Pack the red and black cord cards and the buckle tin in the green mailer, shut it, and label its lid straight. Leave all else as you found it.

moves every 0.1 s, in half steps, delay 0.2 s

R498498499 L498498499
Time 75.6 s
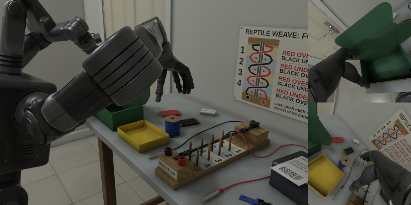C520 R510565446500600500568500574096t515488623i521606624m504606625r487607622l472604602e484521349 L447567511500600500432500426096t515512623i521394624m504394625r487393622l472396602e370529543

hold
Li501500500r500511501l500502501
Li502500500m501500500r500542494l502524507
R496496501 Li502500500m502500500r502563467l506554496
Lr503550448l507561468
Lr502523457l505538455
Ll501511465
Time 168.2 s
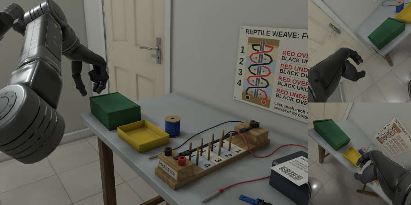C520 R452554426500600500571500570026t515526624i524567625m506568625r490540566l479539560e446541339 L385554525500600500409500459028t515474624i524432625m507431625r490460566l479461560e301538553

B507471498
B511458496
B513448495
B513444495
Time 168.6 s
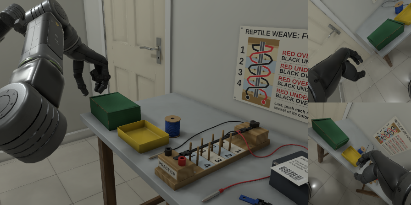C520 R457554421500600500572500570026t515526624i524567625m506568625r490540566l479539560e454541330 L390554521500600500409500459028t515474624i524432625m507431625r490460566l479461560e310537547

R500500500 B513448496
B511457497
B507470498
B503487499
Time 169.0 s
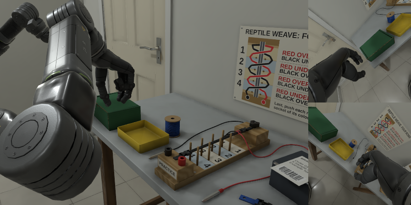C520 R474555404499600501573500569026t515526624i524567625m506568625r490540566l479539560e466541318 L408554504499600501408500461028t515474624i524432625m507431625r490460566l479461560e324537535

hold
hold
hold
hold
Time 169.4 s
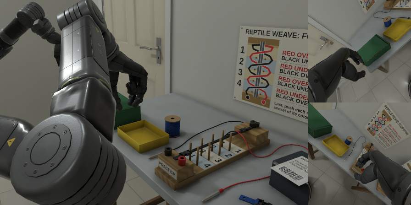C520 R479554399499600500573500568026t515526624i524567625m506568625r490540566l479539560e472540312 L414554499499600501408500461028t515474624i524432625m507431625r490460566l479461560e330538529

hold
hold
hold
hold
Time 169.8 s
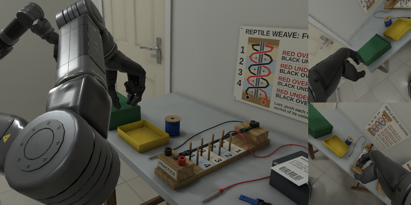C520 R479555399500600500573500568026t515526624i524567625m506568625r490540566l479539560e472541312 L414554500500600500408500461028t515474624i524432625m507431625r490460566l479461560e331538530

R519502493501502496500
R544508485505502491500
R574516475508504486500
R594520470511504482500
